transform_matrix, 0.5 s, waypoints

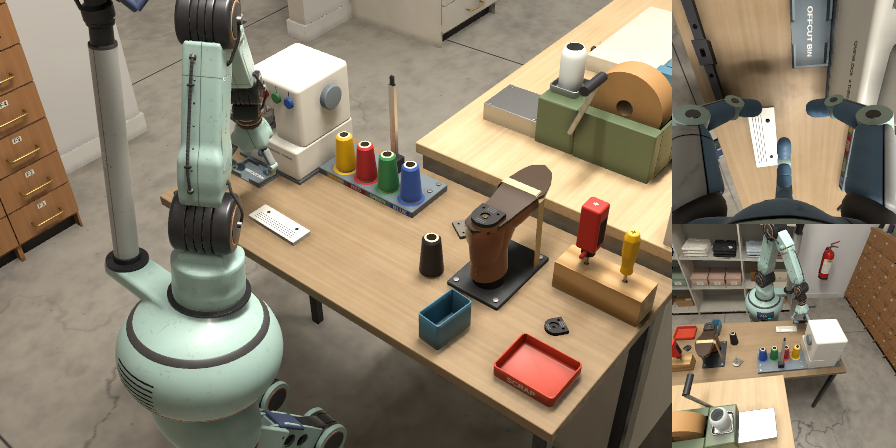R 289 243 916, 14 18 -97, 84 -55 2, 54, tips 0 -35 137, 30 18 136, -30 18 136. Base. Camera -688 -1047 2025, 53 56 -63, 68 -73 -7
matrix: 0.530 0.836 0.141 0.289 0.817 -0.548 0.182 0.243 0.229 0.019 -0.973 0.916; gripper: 0.054; thumb: 0.000 -0.035 0.137; index: 0.030 0.018 0.136; middle: -0.030 0.018 0.136
base: 0.000 0.000 0.000

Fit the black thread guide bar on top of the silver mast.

matrix: 0.013 1.000 -0.005 0.188 1.000 -0.013 0.012 0.321 0.011 -0.005 -1.000 0.866; index: 0.030 0.018 0.137
